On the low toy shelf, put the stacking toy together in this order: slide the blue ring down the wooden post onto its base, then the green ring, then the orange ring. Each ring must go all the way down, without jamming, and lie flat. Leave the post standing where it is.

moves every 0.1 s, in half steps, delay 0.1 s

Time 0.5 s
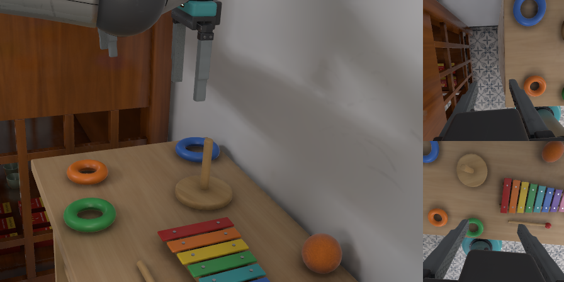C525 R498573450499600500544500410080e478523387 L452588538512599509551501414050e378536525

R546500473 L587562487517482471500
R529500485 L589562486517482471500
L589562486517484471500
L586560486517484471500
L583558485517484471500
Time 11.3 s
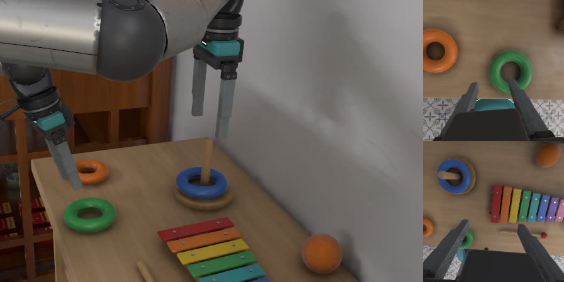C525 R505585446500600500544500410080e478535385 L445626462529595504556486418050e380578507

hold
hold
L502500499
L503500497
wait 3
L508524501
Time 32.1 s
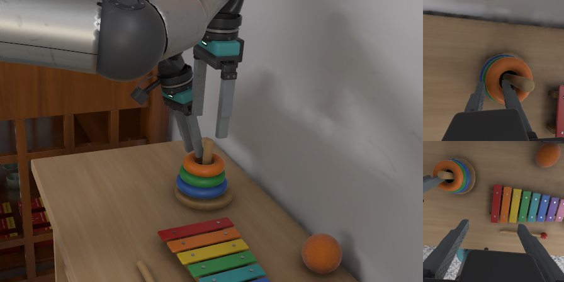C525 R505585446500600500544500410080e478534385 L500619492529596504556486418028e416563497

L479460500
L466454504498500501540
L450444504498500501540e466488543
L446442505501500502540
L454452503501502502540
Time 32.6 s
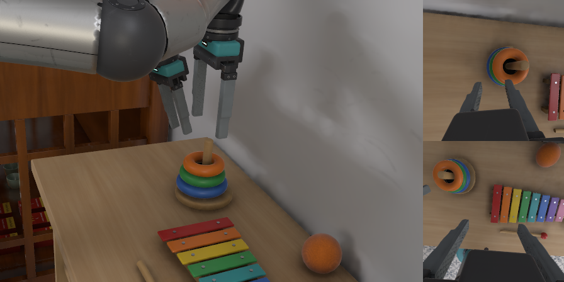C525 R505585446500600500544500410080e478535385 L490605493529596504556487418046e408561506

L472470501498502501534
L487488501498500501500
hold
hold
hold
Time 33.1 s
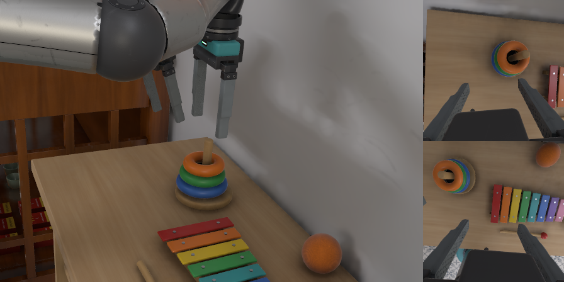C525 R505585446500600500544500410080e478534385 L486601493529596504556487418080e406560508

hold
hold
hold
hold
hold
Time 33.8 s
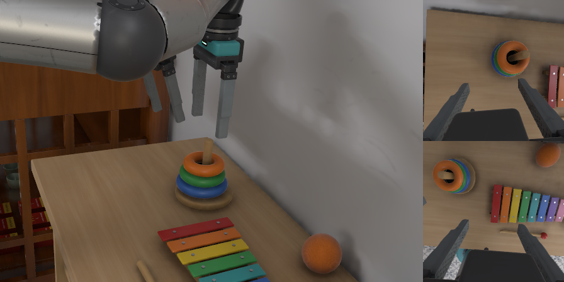C525 R505585446500600500544500410080e478534385 L486601493529596504556487418080e406560508

done
